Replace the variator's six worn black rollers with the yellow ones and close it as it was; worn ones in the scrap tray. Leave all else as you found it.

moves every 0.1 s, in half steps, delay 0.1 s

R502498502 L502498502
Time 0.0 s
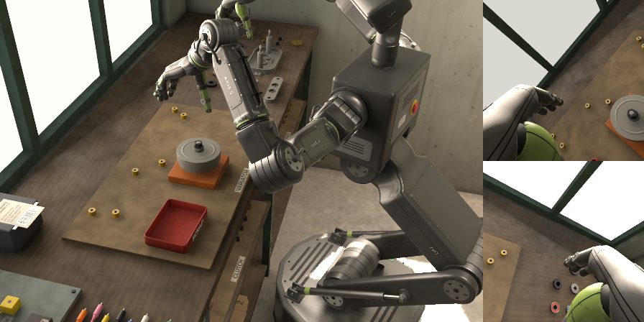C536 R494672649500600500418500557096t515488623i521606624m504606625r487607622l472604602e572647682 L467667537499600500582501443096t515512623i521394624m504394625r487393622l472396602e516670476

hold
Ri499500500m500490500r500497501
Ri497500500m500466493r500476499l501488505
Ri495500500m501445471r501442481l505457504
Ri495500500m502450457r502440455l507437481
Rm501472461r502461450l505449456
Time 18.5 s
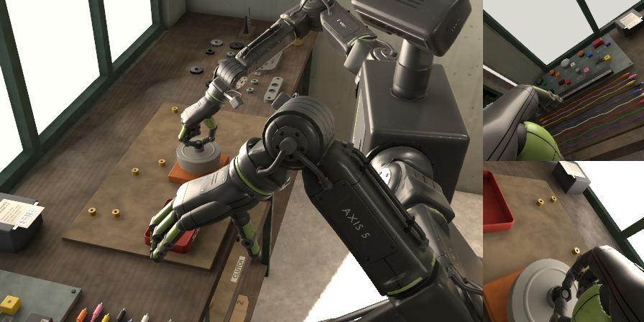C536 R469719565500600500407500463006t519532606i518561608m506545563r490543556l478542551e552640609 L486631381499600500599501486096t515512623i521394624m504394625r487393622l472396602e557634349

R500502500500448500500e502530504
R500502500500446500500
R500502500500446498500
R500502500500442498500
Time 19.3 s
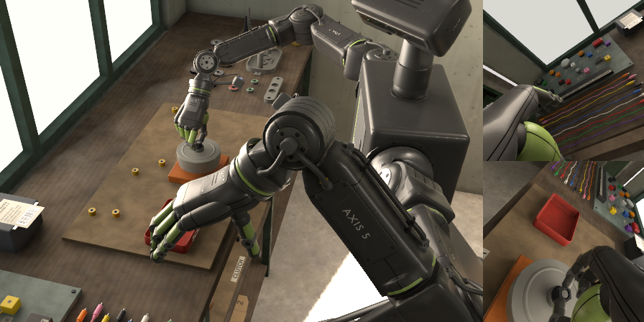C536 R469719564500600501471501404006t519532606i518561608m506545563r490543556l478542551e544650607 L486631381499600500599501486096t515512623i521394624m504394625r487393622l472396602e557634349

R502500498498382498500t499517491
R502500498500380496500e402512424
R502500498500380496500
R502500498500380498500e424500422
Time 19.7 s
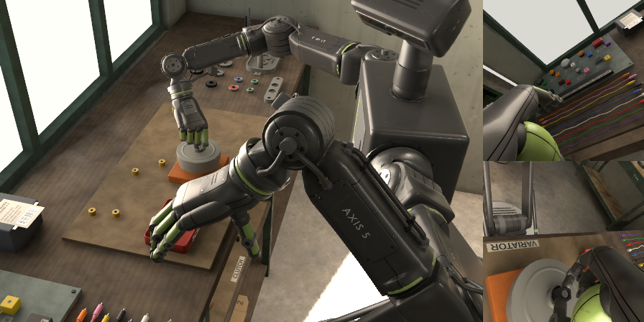C536 R469719563499600500554501416006t519532606i518561608m506545563r490543556l478542551e526653595 L486631381499600500599501486096t515512623i521394624m504394625r487393622l472396602e558633349

R502500500500380498500
R502500500500382498500e459488445
R502500500502400498500t499509496i502490495
R502500500502426498500t501500500i500499500
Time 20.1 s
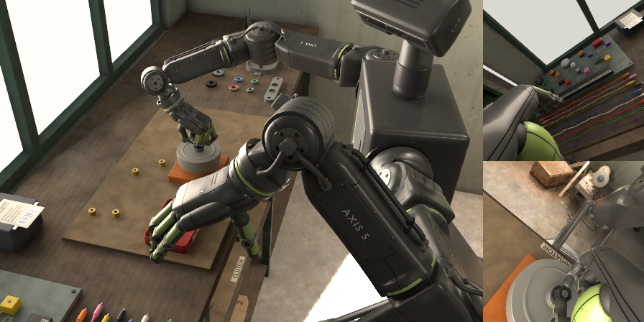C536 R470719563499600499599501488006t519532606i518561608m506545563r490543556l478542551e514651581 L486631381499600500599501486096t515512623i521394624m504394625r487393622l472396602e557634349

R502500500502454498500t500498500i500502500
Rt500495500i499504500
R502500500500496498500t498492500i499507499m500499503r500499502l500499501
R502498502t498495500i499507499m500500506r500497503l501497503
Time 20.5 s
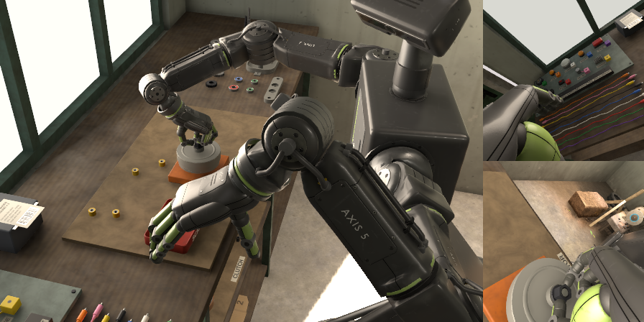C536 R470719563500600500599500516011t519529606i518565608m506545563r490543556l478542551e512650579 L486631381499600500599501486096t515512623i521394624m504394625r487393622l472396602e557634349

Ri500504500m500500506r500498506l500499504
R502498502502510500500i500501500m500500506r500499504l501498504
R502498502502528500500i500499500m500499505r500500503l501499506
R502500502500554500500m500499504r500500502e504504506
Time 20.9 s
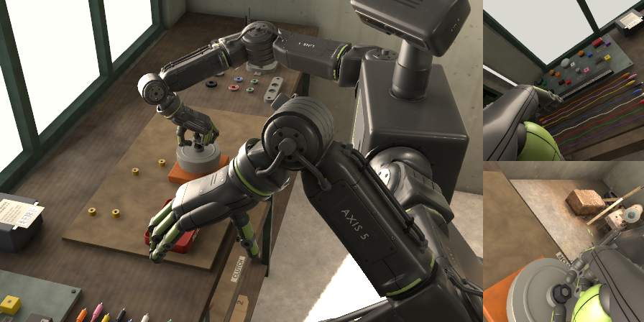C536 R470719563500600500599500510017t517525606i517570608m506544571r490541561l478540555e512650578 L486631381499600500599501486096t515512623i521394624m504394625r487393622l472396602e557634349

R500500502500584502500r500500502
R500498504500602502500r500500502
R502500504500610500500m500500501r500500502
R500498504500612502500r500500502e553500563
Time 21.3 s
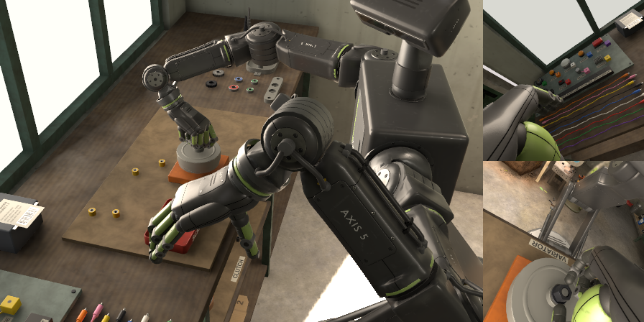C536 R469719563500600501585500448016t517525606i517569608m506543574r490540564l479539559e515653583 L486631381499600500599501486096t515512623i521394624m504394625r487393622l472396602e557634349

R500498504500612502500r500500502
R502496504500612502500
R504498502500612502500e590490570
R502498502498612502500
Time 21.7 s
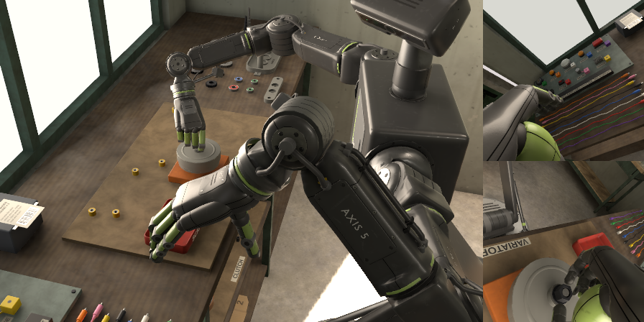C536 R469719564501600501517501401016t517525606i517569608m506543574r490540566l479539559e529653597 L486631381499600500599501486096t515512623i521394624m504394625r487393622l472396602e557634349

R502498502498608502500e583480550
R504498502500598502500
R504496500500580504500
R504498500500566502500e536472513
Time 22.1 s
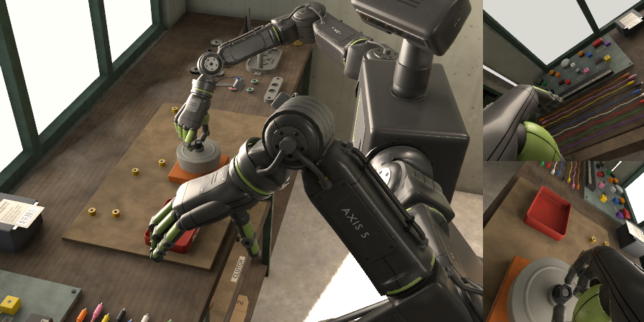C536 R469719565501600500444501417016t517525606i517569608m506543574r490540566l479539559e546649608 L486631381499600500599501486096t515512623i521394624m504394625r487393622l472396602e557634349

R502498500500560500500
R502498500500558500500
R504498500500556500500e512490504
R504498500500554500500e512512506
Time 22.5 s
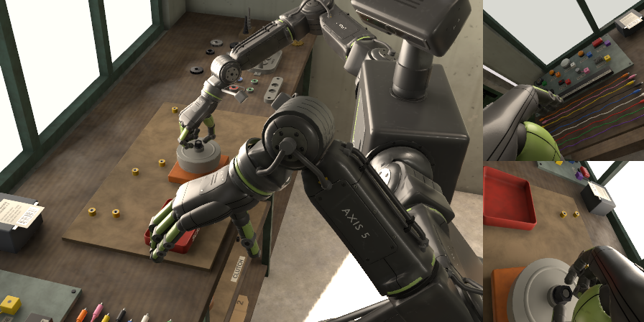C536 R469719565501600500414501450016t517525606i517569608m506543574r490540566l479539559e552643610 L486631381499600500599501486096t515512623i521394624m504394625r487393622l472396602e558633349

R502498500500554500500e510526506
R500498502500560502500
R500498502502570502500
R500496502502576502500
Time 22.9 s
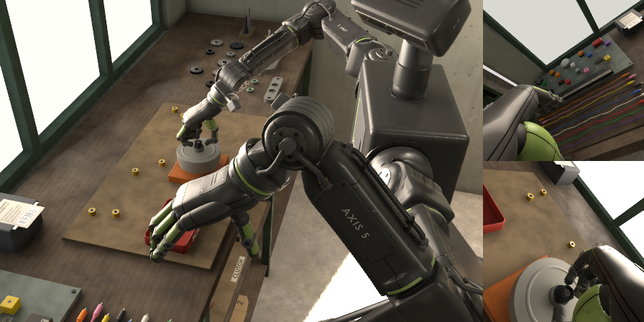C536 R470719565500600500400500491016t517525606i517569608m506543574r490540566l479539559e553647610 L486631381499600500599501486096t515512623i521394624m504394625r487393622l472396602e558634349

R502498500500588500500
R502500500500602500500
R500500500502610500500e413510456
R500498498502612500500
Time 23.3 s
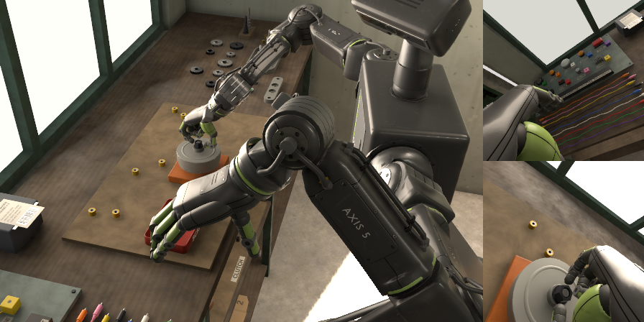C536 R470719564500600500418500557016t517525606i517569608m506543574r490540566l479539559e544649607 L486631381499600500599501486096t515512623i521394624m504394625r487393622l472396602e558633349

R502498498502612500500e413508440
R502500498500612500500
R502498498500612500500e433508439
R504500498500610498500t500501500i500499500e437484437
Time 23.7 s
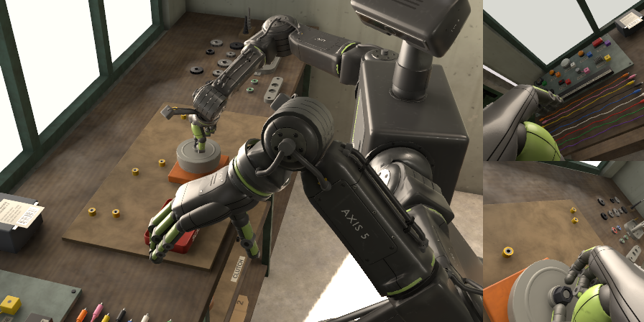C536 R470719564499600499488500599016t517525606i517569608m506543574r490540566l479539559e526652595 L486631381499600500599501486096t515512623i521394624m504394625r487393622l472396602e558633349

R502498500502592498500t500505500i500495500e451468447
R500496500500566500500e469468461
R502498500500538500500i501495500e484480478
Rt500502500i501495500
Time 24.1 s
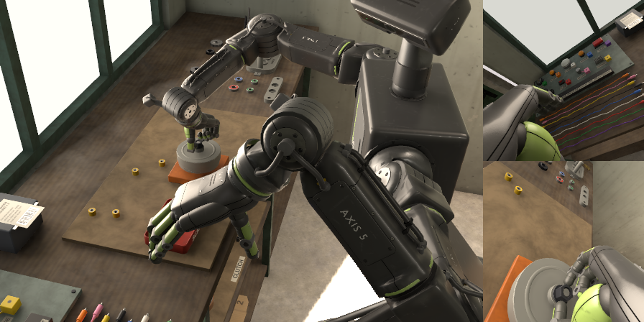C536 R470719563500600500547500588010t517529606i517565608m506543574r490540566l479539559e516647584 L485631381499600500599501486096t515512623i521394624m504394625r487393622l472396602e557634349

R502498502500502500500i500501500
Rt500497500i500499500
R500498500500494500500t500500499i500497498m500500499r500500499e500490498
R502498502500484500500t500505497i501491496m500500497r500500497l500500498e502480500
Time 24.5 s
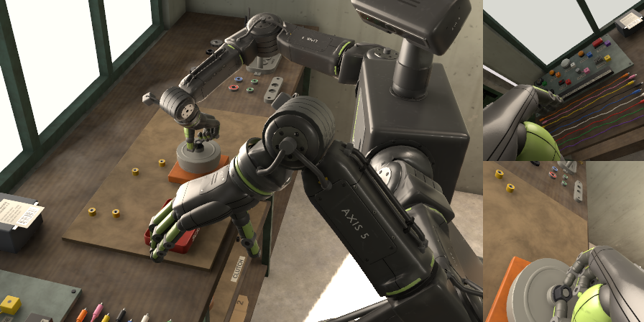C536 R470719563500600500549500587010t517529606i518564608m506543574r490540566l479539559e515647583 L486631381499600500599501486096t515512623i521394624m504394625r487393622l472396602e557634349

R502498502498458500500t501510496i502489495l501500497
R502498502498426500500m500500497r500500497
R500498502498402500500t501508497i502490495m500500497r500500497l501501497
R500498504500390500500m500500497r500500497
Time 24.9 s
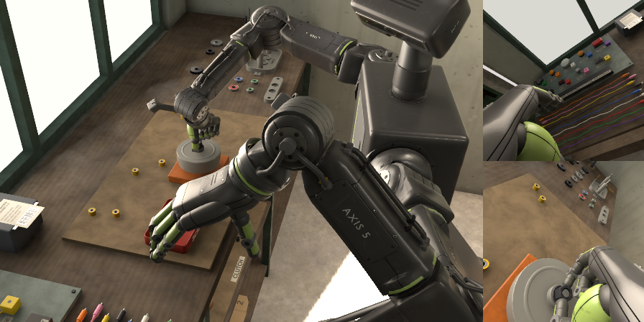C536 R470719564500600500511500599006t518532605i518562607m506543571r490540563l479539557e517643586 L486631381499600500599501486096t515512623i521394624m504394625r487393622l472396602e558633349

R500498504500386500500m500500497r500500497l500500498
R500498502498386500500m500500497r500500497l500500498e573488560
R500498502498386500500i502489495m500500497l500500498e587502564
R498498502500386500500
